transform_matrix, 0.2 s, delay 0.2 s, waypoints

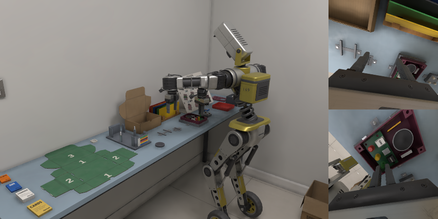R 281 103 70, 0 0 -100, 99 -14 0, 12. L 379 300 112, 0 0 -100, 26 -97 0, 76. Base. Camera -997 1488 727, 74 -60 -32, -63 -78 0
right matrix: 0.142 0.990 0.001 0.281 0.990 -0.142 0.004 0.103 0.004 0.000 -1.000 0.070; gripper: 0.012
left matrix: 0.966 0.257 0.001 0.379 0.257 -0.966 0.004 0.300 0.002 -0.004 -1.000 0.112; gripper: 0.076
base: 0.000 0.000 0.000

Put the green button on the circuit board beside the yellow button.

right matrix: 0.145 0.989 0.007 0.280 0.989 -0.145 0.004 0.102 0.005 0.006 -1.000 0.065; gripper: 0.000
left matrix: 0.966 0.257 0.001 0.378 0.257 -0.966 0.004 0.300 0.002 -0.004 -1.000 0.112
